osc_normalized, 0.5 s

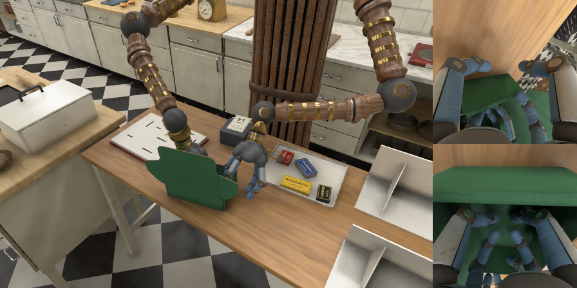R 685 -118 26, 5 27 -96, -76 64 14, 38, tips 0 -28 179, 27 1 178, 0 30 179, -29 0 179. L 676 41 63, 60 -8 -80, 36 92 18, 84, tips 0 50 179, 49 0 179, -2 -54 180, -50 0 179. Base. Camera 1333 276 863, -69 -33 -65, -41 91 -3

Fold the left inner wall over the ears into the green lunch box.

[-0.004, 0.000, 0.000, 0.000, 0.003, 0.007, 0.51, 0.000, -0.012, 0.002, 0.020, -0.003, 0.006, 0.000, 0.000, 0.000, 0.000, 0.000, 0.000, 0.064, -0.055, 0.072, 0.318, -0.013, -0.434, 0.28, 0.000, 0.000, 0.000, 0.000, 0.000, 0.000, 0.014, 0.028, -0.009, 0.000, 0.000, 0.000, 0.000, 0.000, 0.000]
